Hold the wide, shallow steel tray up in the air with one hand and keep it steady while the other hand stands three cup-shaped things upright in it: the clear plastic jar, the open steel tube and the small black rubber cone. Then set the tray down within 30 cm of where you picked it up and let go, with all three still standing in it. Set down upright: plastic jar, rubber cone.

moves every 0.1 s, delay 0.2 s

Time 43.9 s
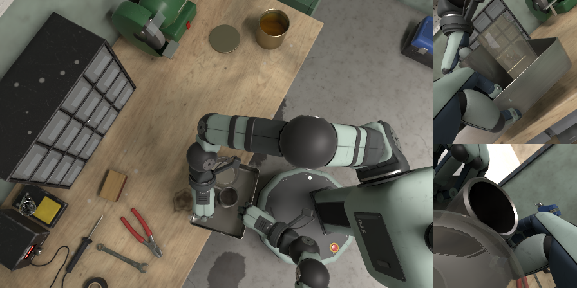C578 R498713248500600492500492400016t513524604i518553605m504552605r489547602e541623274 L525718249476592532585536461000t512473604i518459605m503463601r490465599e555665157

Rt501503499i500498499m500499499
R502500500t499500500i501500500m500501500
Rt499500500i500501500r500501500
R502500499t499500500i500501500m500501500r500502500 Li498513494
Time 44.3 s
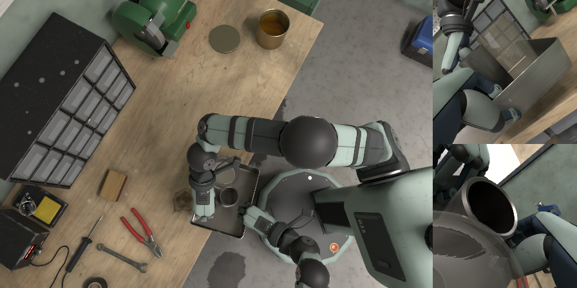C578 R498713248500600492500492400018t513522604i518554605m503552605r489547602e541623274 L525718249476592532585536461000t512473604i518459605m503463601r490465599e555665157

Rt500499500i500501500m500501500r500502500
R502499499t500498500i500503500m500503500r500504500
R502498499t500493500i500508500m500508500r500508500
R502497500t500492500i499509500m500510500r500509500
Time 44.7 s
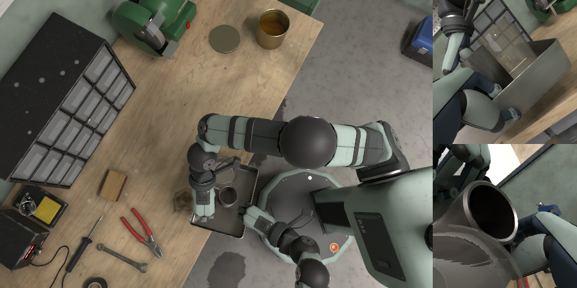C578 R498714248500600492500492400022t512520604i519556605m503554605r489549602e541623274 L525718249476592532585536461000t512472604i518460605m503463601r490465599e555665157

Rt500494500m500508500r500512500
R502496499t500498500
R502488499r500506500
R500478500r500503500
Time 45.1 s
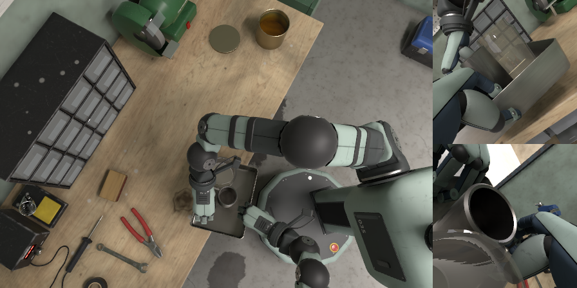C578 R498713248500600492500492400038t512514604i518564606m503564605r489561602e541623274 L525718249476592532585536461000t512472604i518459605m503463601r490465599e555665157

R494470503
R487466506
R477468511
R469472514 L501498501
